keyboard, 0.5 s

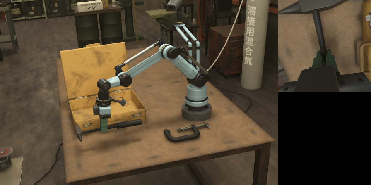R -212 814 1387, -10 99 -3, -26 1 96, 13. Camera 1752, -2 42 91, 100 6 0

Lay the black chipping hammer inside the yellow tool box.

> a16 r17 w119 q1 x13
